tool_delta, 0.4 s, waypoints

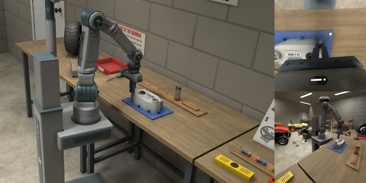R 26 806 1748, 0 100 0, -69 0 73, 7. Base. Camera 888, 3 42 91, 100 -7 0

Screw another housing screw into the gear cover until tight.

R499498500501500503511 B500500500
